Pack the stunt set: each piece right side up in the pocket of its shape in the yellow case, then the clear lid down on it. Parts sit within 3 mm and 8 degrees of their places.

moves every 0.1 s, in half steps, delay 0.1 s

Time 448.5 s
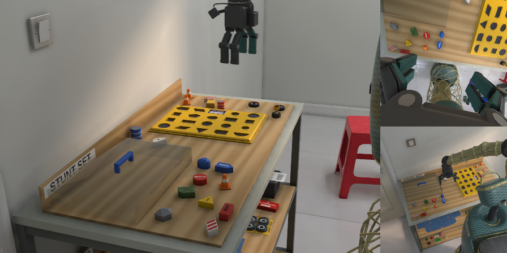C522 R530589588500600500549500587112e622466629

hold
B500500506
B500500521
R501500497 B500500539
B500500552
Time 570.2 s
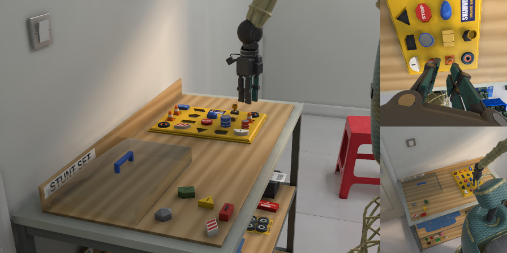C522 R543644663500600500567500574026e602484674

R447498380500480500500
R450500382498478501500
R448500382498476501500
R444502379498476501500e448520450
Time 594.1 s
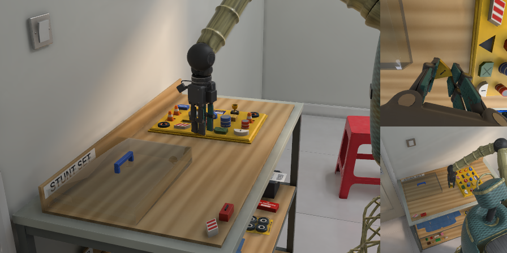C522 R504654626500600500570500572029e575521688

R499508612502566499500e534492535
R500514599502554499500e525500529
R499522574503538501500e515504521
R498528550501526502500e503510512
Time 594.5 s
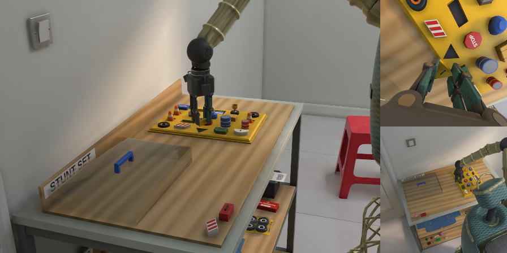C522 R504657652500600499597500525029e583520697

R500526523500514500500e494510501
R499520506e492508498
R499510498e493506497
Re499500498
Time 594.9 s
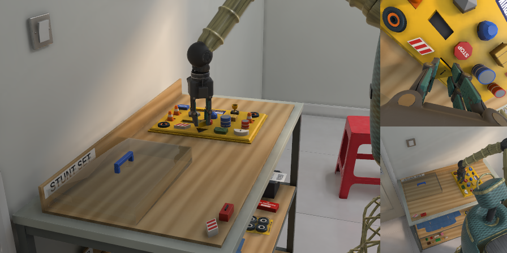C522 R504662657500600500599500516029e582522697

hold
hold
R501500497
R502504496
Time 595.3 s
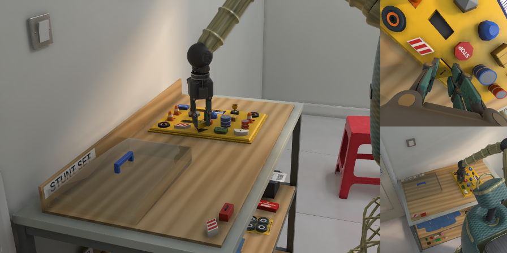C522 R504662657500600500599500517029e582522697

R503508498
R502510499
R500510500
R500508500
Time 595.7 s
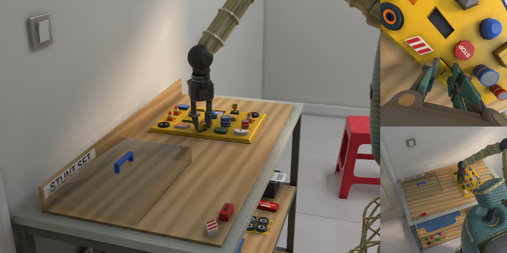C522 R504664656500600500599500517029e581522697

R500508500
R500508500
R500508500
R500508500e497508502
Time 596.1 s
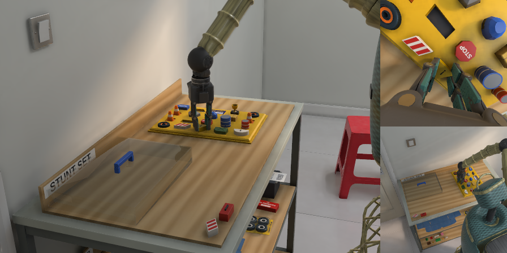C522 R504666657500600500599500517029e580523696

R502508499e497508502
Re498504501
hold
hold
R500502500500500500510
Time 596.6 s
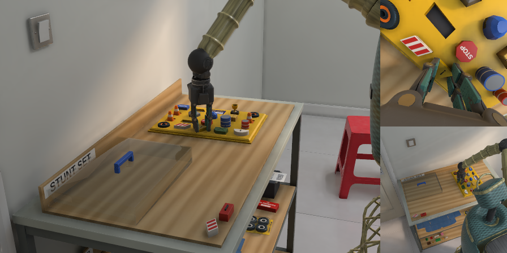C522 R504666657500600500599500517029e580524697

R500502500500500500509
hold
hold
R500486496500498500500
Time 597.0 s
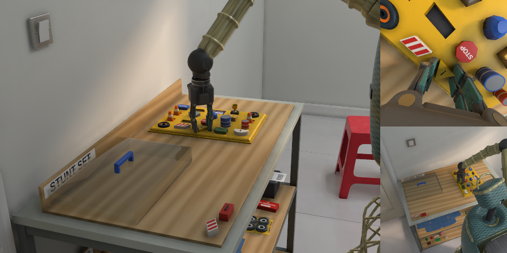C522 R504667657500600500599500517038e580524697

R502460492500496500500
R505448462501486502500e512472493
R508458415501468502500e493478474
R511478378502450499496e473488456
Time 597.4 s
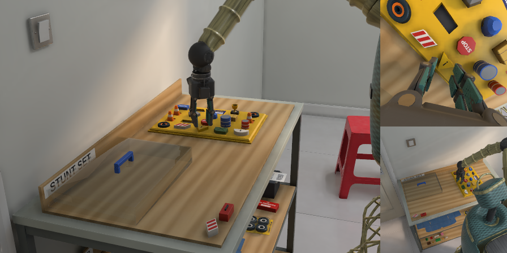C522 R505658648499600500596501529038e581519694

R511490366502438499500e461496449
R513496365500430500500e458502448
R515498366499426498500e457512449
R515500366499420498500e455520450
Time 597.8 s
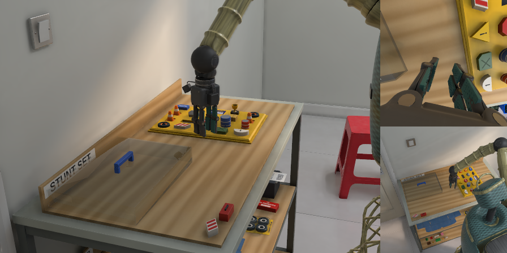C522 R508657619500600501570500571034e572520682

R512500368500416500500e455524450
R513500369498414501500e455524446
R513500369497412499500e453528444
R513500369500410500500e453532440
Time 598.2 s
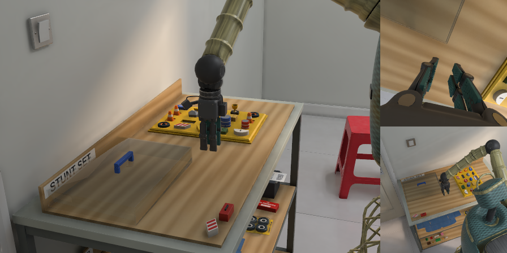C522 R510657591500600500513500599034e562525670

R513500369500412500500e454536434
R514500367500414500500e456536429
R514500367498416501500e458536425
R515500368498420501500e460538421
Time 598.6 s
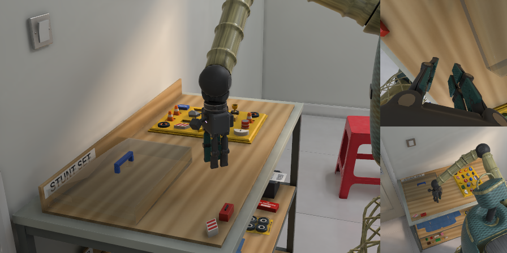C522 R513657562500600501450499587034e552532654

R513500369500424500500e464536416
R512500375500434500500e468534411
R511500382498444501500e474532417
R510500399498456501500e481528427
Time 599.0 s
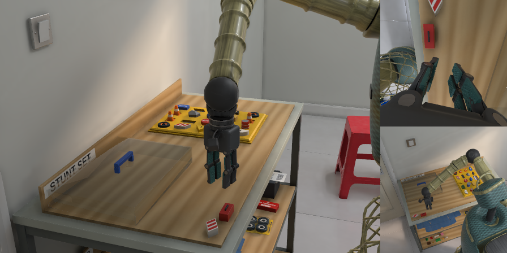C522 R515657535500600501415500552034e545540636

R510500421498468501500e486522440
R507500444498480501500
R504500465500490500500
R503500482500496500500
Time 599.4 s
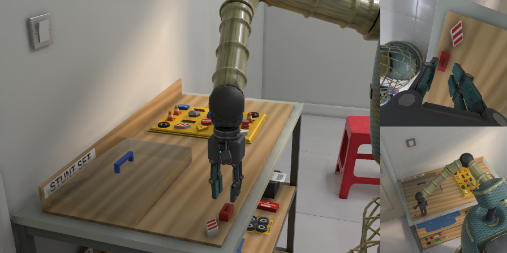C522 R517657522500600501407500537034e543543625

hold
hold
hold
hold
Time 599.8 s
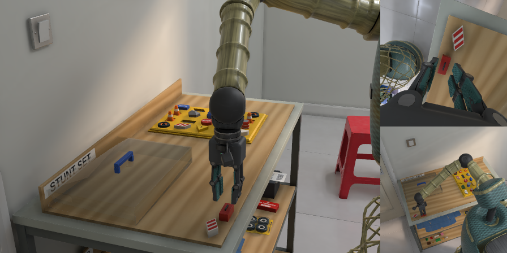C522 R517657521500600500407500536034e543543624

R498526501
R498552501e490534495
R498556501
R497540499500500500480
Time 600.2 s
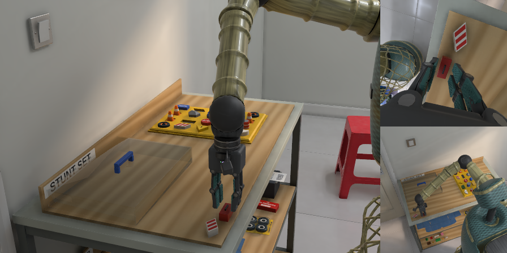C522 R517665521500600500407500536034e541548623

R502520499
hold
hold
hold
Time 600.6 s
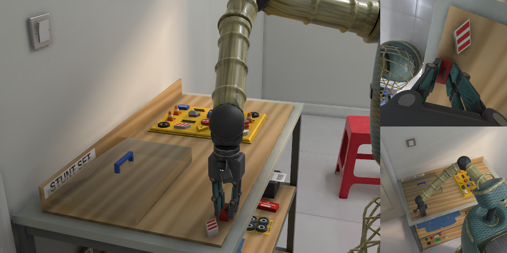C522 R517668521500600500407500536023e541549622

hold
R499474506500504500500
R497446518500508500500e511466529
R491434557500514500500e518456562
R484444595500522500500e523454589
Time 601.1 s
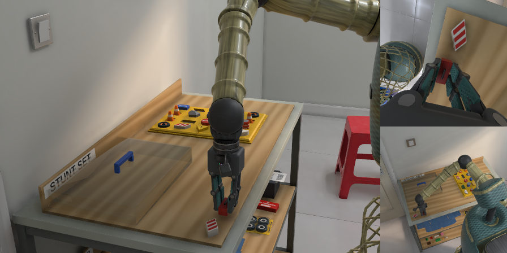C522 R516661524500600500408499540023e543543629

R480460619499528498500e527460603
R479478629499530498500e530468604
R479492629500534500500e531478603
R477498630502536499500e532484598
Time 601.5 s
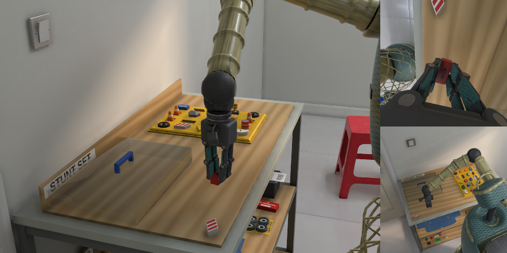C522 R512653550500600499419500558023e549536651

R478500631502538499500e535484591
R479500629502540499500e539486589
R479500629500542500500e541490585
R479500629500544500500e545486580
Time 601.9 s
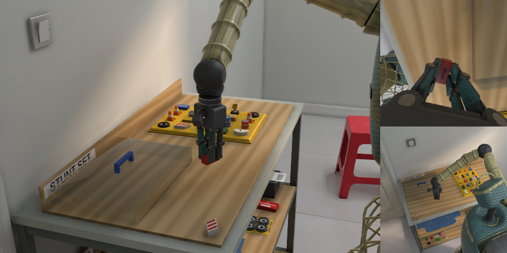C522 R508653578500600500439500579023e558533671

R480498630502544499500e546490577
R479500629502544499500e547494575
R477500630502544499500e546496570
R477500630500544500500e548496566
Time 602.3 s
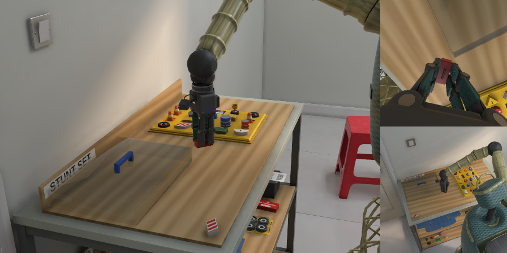C522 R503653606500600499468501595023e568532688

R479498629501542502500e548498562
R479500629503540501500e546504559
R479500629502540499500e544506555
R477500630500538500500e543506551
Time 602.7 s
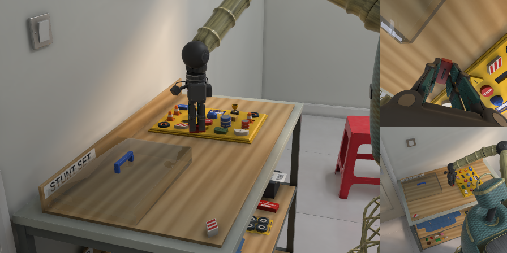C522 R499653630500600500495500600023e576532698

R479500629500534500500e541510547
R479502626503532501500e537516545
R480508616503526501500e530518538
R482514603500522500500e523520530
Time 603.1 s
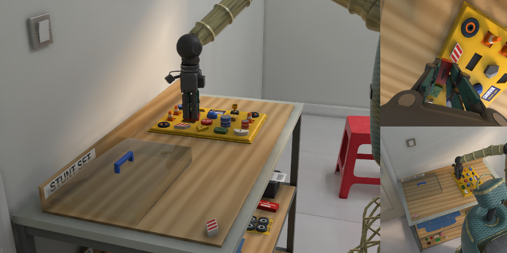C522 R494654661500600500524500597023e587536711

R486522579500516500500e513520520
R490528556503510501500e504520514
R495526526503506501500
R499520506
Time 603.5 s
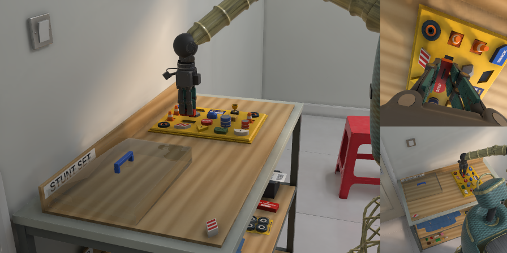C522 R491659677500600500534500594023e588541715

R499510498
R502504499
hold
hold
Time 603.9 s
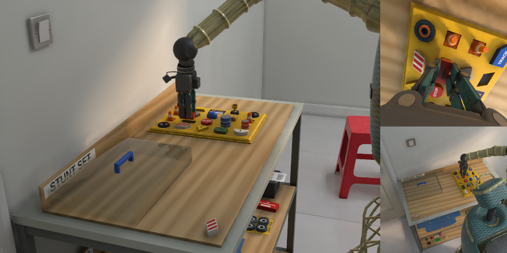C522 R491661678500600500535500594023e588541714

hold
R501502497
R502508496
R502510496
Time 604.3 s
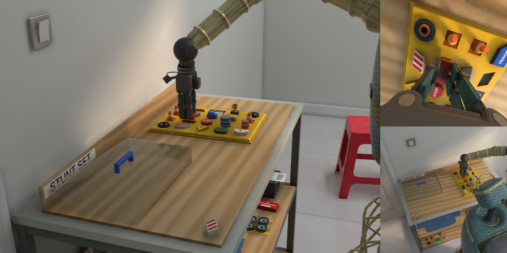C522 R492662677500600500535500594023e587541714

R501510497
R499508498
R500508500
R500508500
